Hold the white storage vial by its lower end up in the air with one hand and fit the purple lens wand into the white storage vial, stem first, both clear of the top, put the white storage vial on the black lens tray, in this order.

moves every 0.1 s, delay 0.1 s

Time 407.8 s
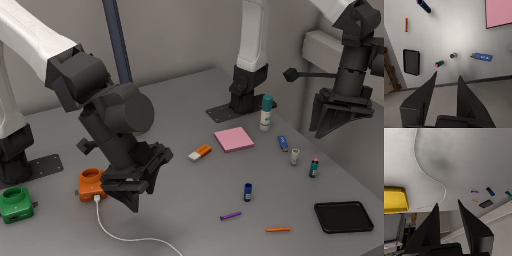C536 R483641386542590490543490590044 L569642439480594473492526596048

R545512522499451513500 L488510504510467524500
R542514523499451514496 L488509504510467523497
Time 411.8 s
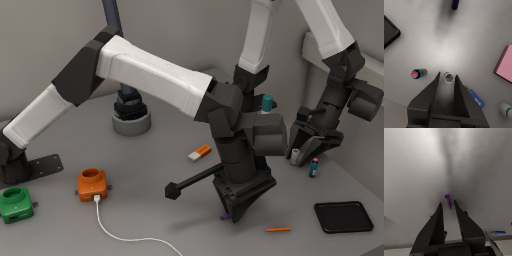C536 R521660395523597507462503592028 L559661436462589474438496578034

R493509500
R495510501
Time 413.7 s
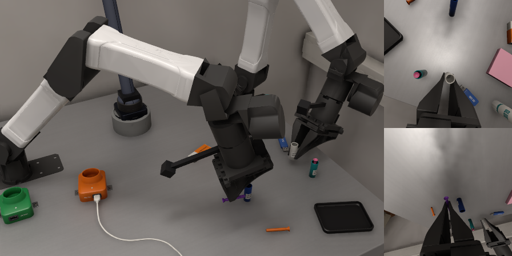C536 R520648397531594513488490599005 L558654436460588474438495578015

R499462510530541497500 L480467484492501508500
R496465515531540500500 L472472484492502509500
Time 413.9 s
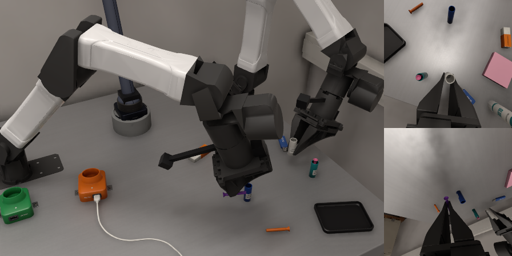C536 R520646397535592518506479598005 L556651435458586472439495579015

R494465518533540503500 L467477483492502510500
R493465518534539505500 L464481480491503509500
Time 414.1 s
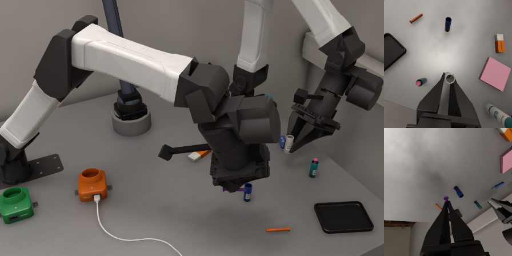C536 R520643397538590521518470594005 L553649433455585471440496580015

R492466517535538507500 L462484478490503510500
R492465517535538508500 L461487479490503510500
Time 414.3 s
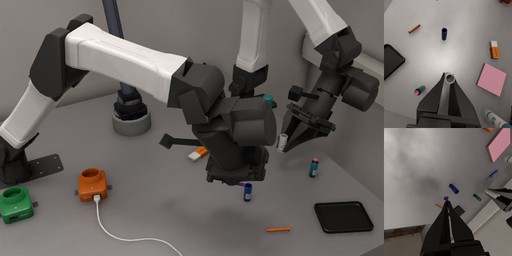C536 R520640399541587528537456582005 L547646430451582469443497582015

R492464516536537509500 L460489479491503511500
R493463517536536510500 L461489479491503511500
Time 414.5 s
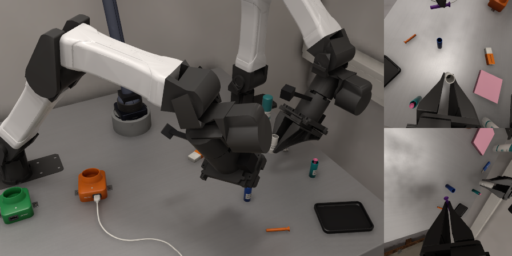C536 R519638400542584534551447568005 L542646428447579469445496584015

R494462517537535511500 L461489479491503510500
R495462516537534512500 L462490480492503510500
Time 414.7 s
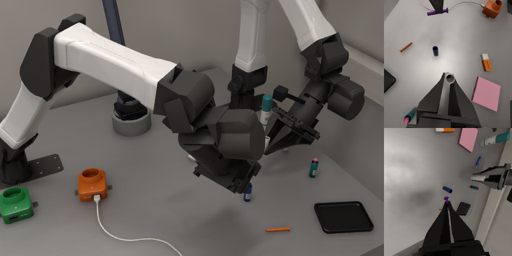C536 R518636401543582538560443556005 L538645426444576468447496585015

R495463515538533514500 L464492483493502510500
R495463514538532515500 L466494485495502510500
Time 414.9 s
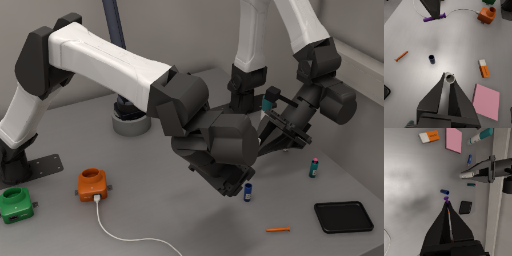C536 R517633403545578543570439538005 L532645424440574468450496586015

R495463514538531517500 L469496487496501510500
R494463514538530518500 L472497488497501510500
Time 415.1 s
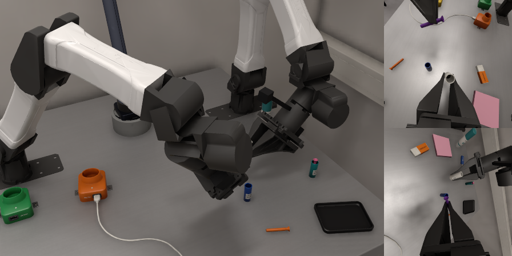C536 R517630404546573550580441513005 L527644422436570468452496588015

R494463515539529519500 L475498490498501509500
R495463515539527520500 L478498491499501508500
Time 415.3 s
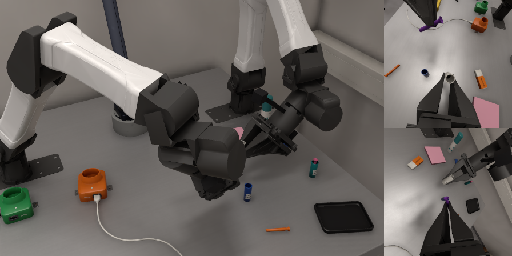C536 R516628405547571553584445499005 L524644421435569468453496588015

R496464515540526521500 L481499494500501507500
R497466514540525522500 L483500496501501507500
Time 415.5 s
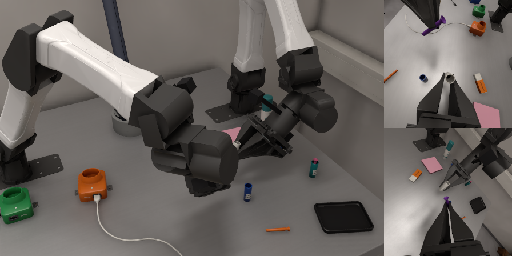C536 R516624407547565560588457477005 L521643420432567468454496589015

R498468517540523523500 L486501498501501506500
R499470521539520524500 L488502500
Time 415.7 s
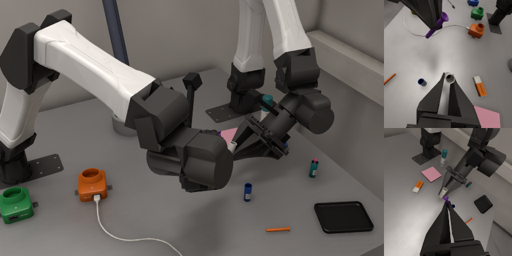C536 R515622409547559565588471463005 L519643419431565468455495589015

R501472523537518524500
R503476523533515522500
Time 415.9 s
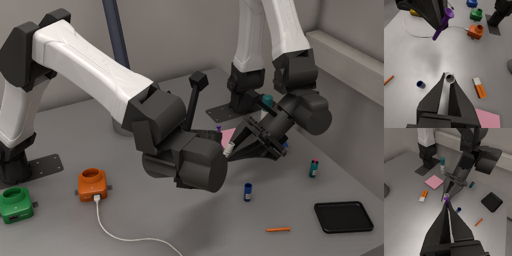C536 R515621411546554570587488452005 L518643419431565469455495589015

R505487522529512521500
R507501522525508520500 L495501501
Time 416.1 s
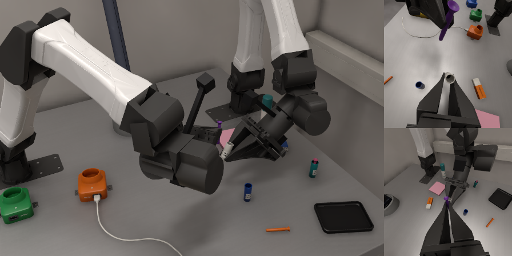C536 R515620413545550574585501447005 L518643419431565469455495589015

R510508520520505516500
R512506517514502510500
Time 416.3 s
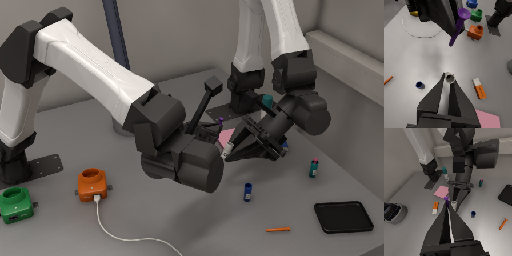C536 R516620416544547577582513445005 L518643419431565469455495589015

R513505513509500505500
hold
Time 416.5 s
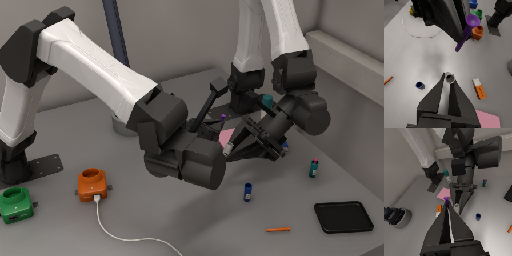C536 R517620419542544579581520445005 L518643419431565469455495589015

R508505505
hold
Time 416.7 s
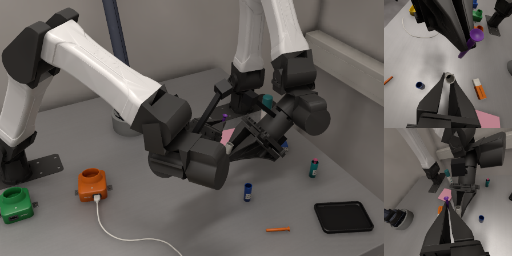C536 R518621420541544580581522446005 L518643419431565469455495589015

hold
hold
hold
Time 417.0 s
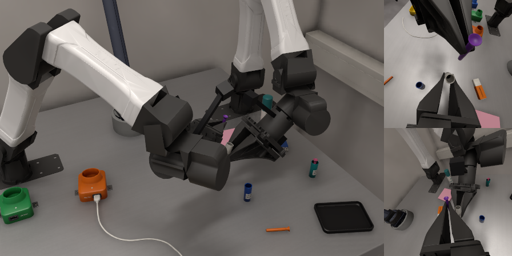C536 R518621420541544580581523446005 L518643419431565469455495589015

hold
R506504501500500503500
R507509502497500507500
R508512503495499510500
R510516505494499513500
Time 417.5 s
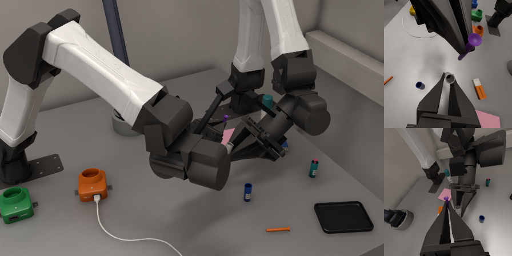C536 R519621420541545580581523446005 L518643419431565469455495589015

R512519506493498513500
R514520506492498513500
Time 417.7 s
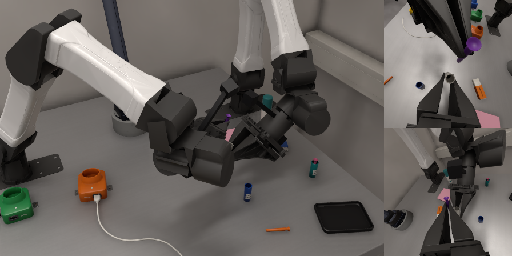C536 R520621421539547579581523446005 L518643419431565469455495589015

R516519506492498510500
R517518505493498507500
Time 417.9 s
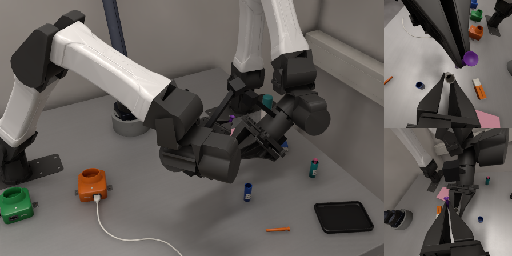C536 R522623422536552578580525446005 L518643419431565469455495589015

R512520504
R507524502
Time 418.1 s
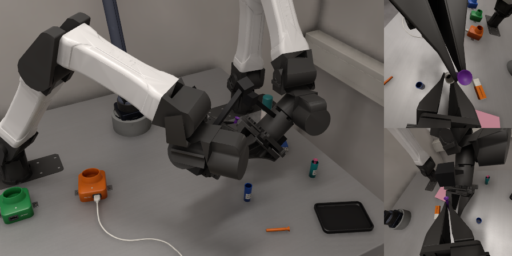C536 R524624422534555576581525446005 L518643419431565469455495589015

R502524499497500504500
R500520496497500502500
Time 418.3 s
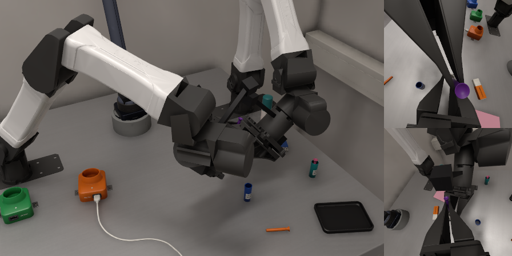C536 R525625423534555576581525446005 L518643419431565469455495589015

R499517495
hold
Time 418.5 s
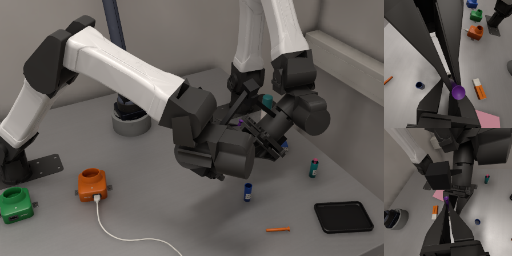C536 R525626422534556575581524446005 L518643419431565469455495589015

hold
hold
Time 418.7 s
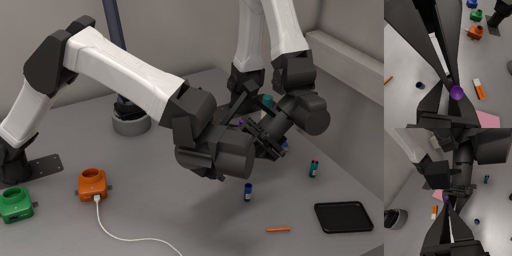C536 R525626422534557575580524446005 L518643419431565469455495589015

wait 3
R498510498498499500500
R498505498497499499500
R496500497497500498500
R494496497496500497500
R494496496
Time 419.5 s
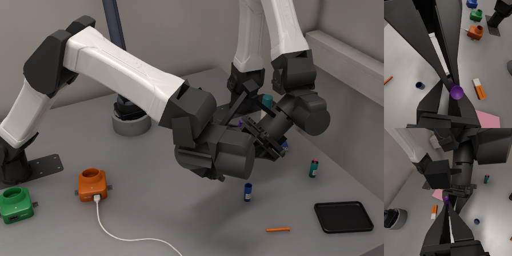C536 R525627422534557575581523446005 L518643419431565469455495589015

R494494496
R495491495
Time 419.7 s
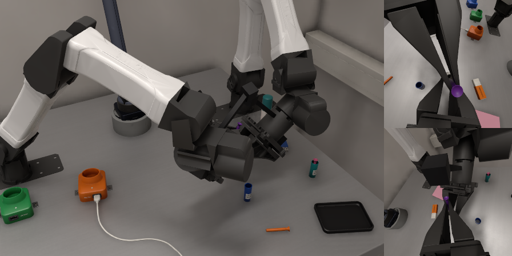C536 R524628422533557575580525446005 L518643419431565469455495589015

R496490495
hold
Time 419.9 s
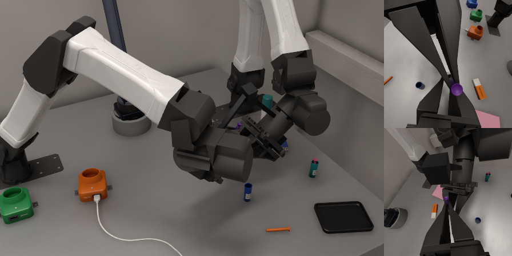C536 R524627422534557575580524446005 L518643419431565469455495589015

hold
hold
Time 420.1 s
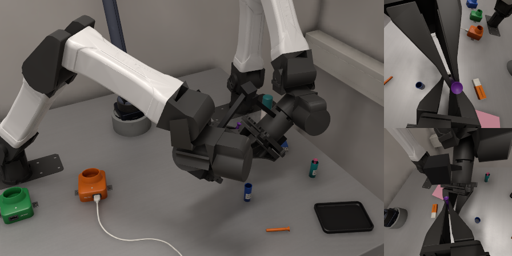C536 R524627422534557575581523446005 L518643419431565469455495589015

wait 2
R498493499497501498500
R498494501
R498495502
R498497501
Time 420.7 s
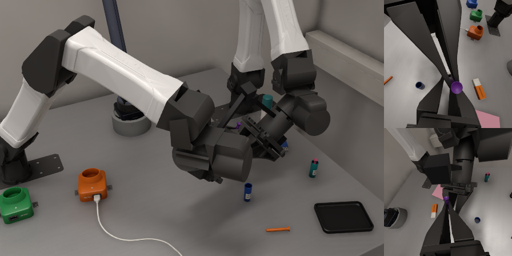C536 R524627422534557575580523445005 L518643419431565469455495589015

R497498496
R497499492496500497500
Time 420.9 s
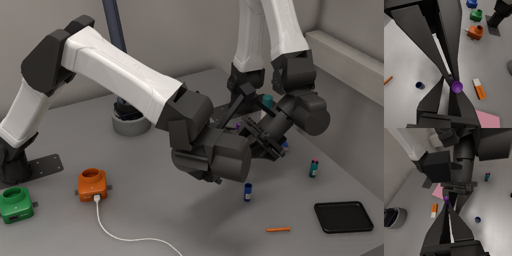C536 R524628422534557575580523445005 L518643419431565469455495589015

R496499492496500496500
R496501492
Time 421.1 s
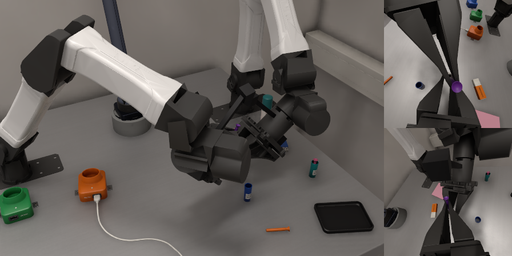C536 R524628422534557575580523445005 L518643419431565469455495589015

R495503493496500497500
R494505495
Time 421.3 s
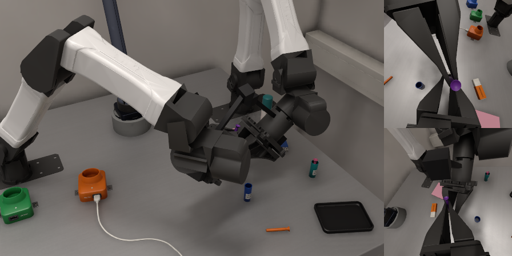C536 R524629421535557574581522445005 L518643419431565469455495589015

R495505496497500498500
R495504496
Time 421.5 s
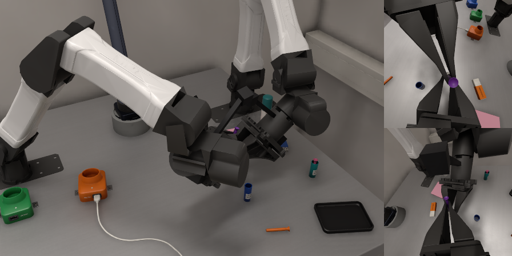C536 R523630421535557574580522445005 L518643419431565469455495589015

R496501496497500498500
hold
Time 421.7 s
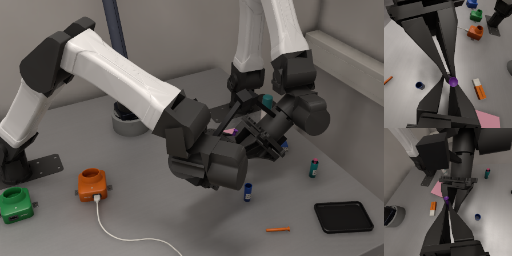C536 R522631421535557574580523445005 L518643419431565469455495589015

hold
hold
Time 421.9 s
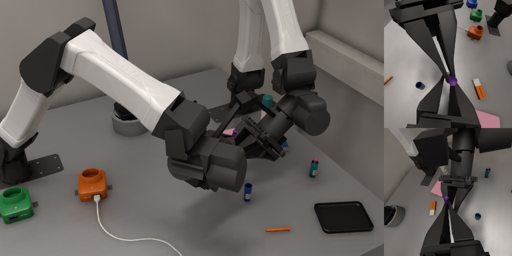C536 R522632421535557574580523445005 L518643419431565469455495589015

R497499496
R497500496
R496501496
R496501496497500498516
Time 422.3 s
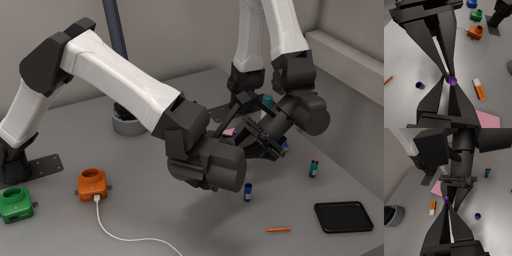C536 R522632421535557574580523445005 L518643419431565469455495589015

R498499497499500498500
R500495498500501499500
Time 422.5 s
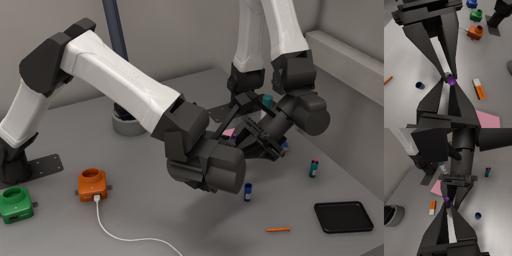C536 R522632420534557575580523445021 L518643419431565469455495589015

R499488496500501497500
R497482493499502496500 L495501503501501503500
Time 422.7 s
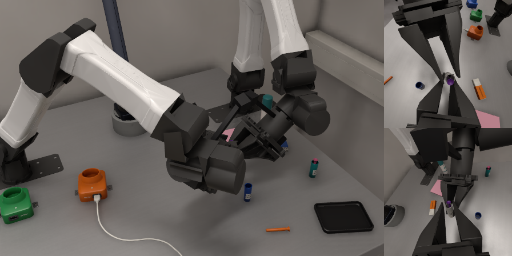C536 R522632420534557575580523445021 L518644419431565469455495589015

R495478489499503496500 L495502506503501503500
R493475485498505495500 L495503510506502503500
R490472481498506495500 L504503511509503500500
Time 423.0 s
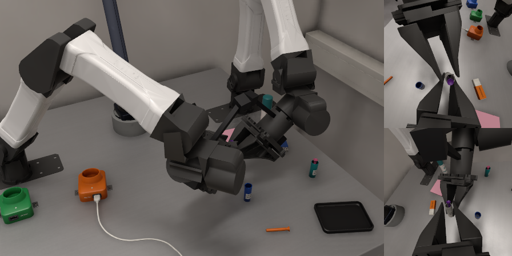C536 R522632419535557574580523444021 L518644419431565469455495589015

R487471479498507495500 L515502511512504496500
R484470475498508495500 L531497502512504493500
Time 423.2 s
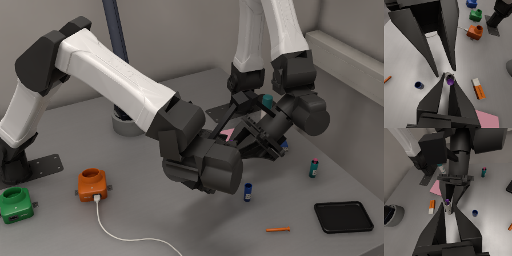C536 R521629417539557573579521442021 L518644421430565471455491589015

R482469472498509495500 L546491489510504490500
R483471474498508495500 L558488479508504487500
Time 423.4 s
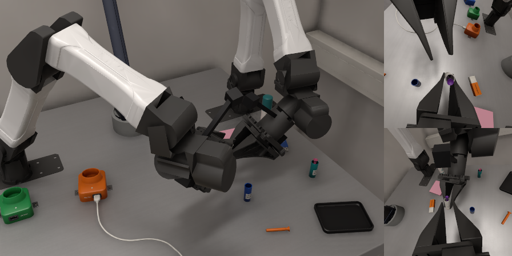C536 R519626413542557571577519439021 L521643420431568475456488589015

R485474478498507495500 L563491476507504486500
R489480487 L567499475507505486500
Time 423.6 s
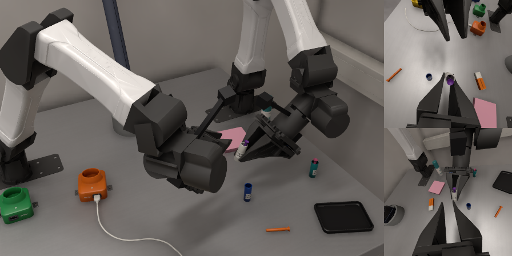C536 R518624410545557568575517436021 L528641416434571475455489589015

L569508475508505486500
L568519476509504486500
